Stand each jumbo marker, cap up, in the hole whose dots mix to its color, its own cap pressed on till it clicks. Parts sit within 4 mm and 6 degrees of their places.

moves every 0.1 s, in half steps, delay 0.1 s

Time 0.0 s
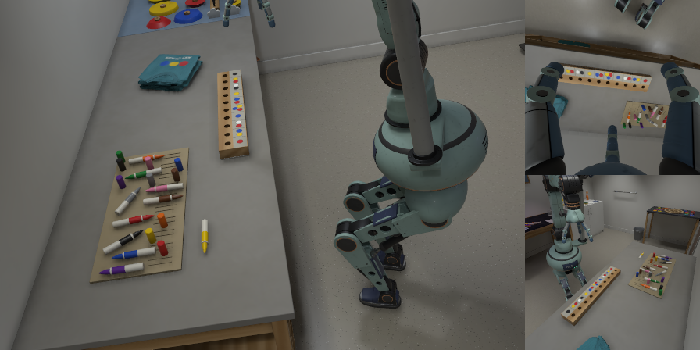C540 R473649610500600500469500405142t500418647i571541647m429541647e554589579

hold
R500496500
R500486500e500486500
R500472500e500472500
R500460500e500462500
R500452500e500462500
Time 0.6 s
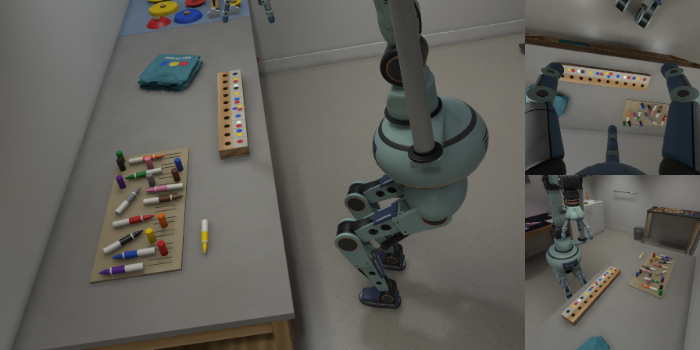C540 R473643610500600500469500405142t500418647i571541647m429541647e554584579

R500448500e500462500
R500454500e500460500
R499458502e500460500
R499460502e500460500
R498458499e500458500
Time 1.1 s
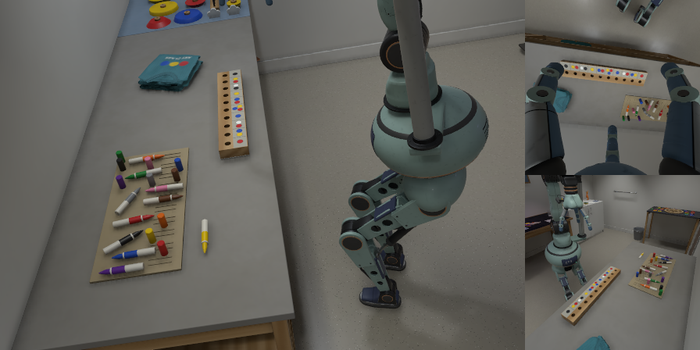C540 R473630610500600500469500405142t500418647i571541647m429541647e554574579

R498460499e500456500
R499458502e500454500
R499456502e503452500
R500456500e503452500
R500456500e503450500
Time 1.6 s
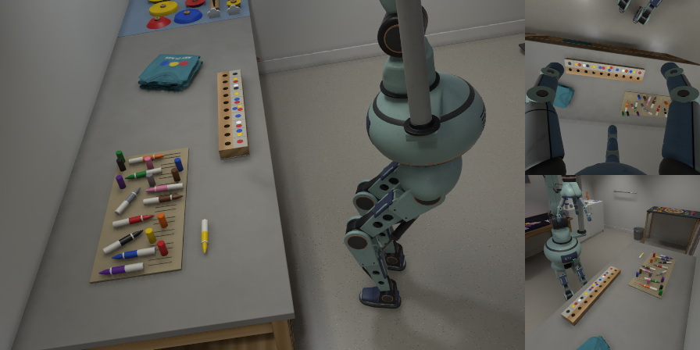C540 R473618610500600500469500405142t500418647i571541647m429541647e554561579

R500464500e503450500
R500472500e503450500
Re500466500
R500500500
hold
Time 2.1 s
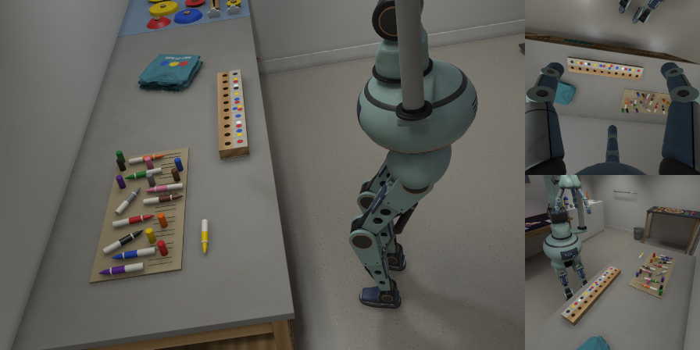C540 R472613611500600500469500405142t500418647i571541647m429541647e554551579

hold
hold
hold
hold
B500503501
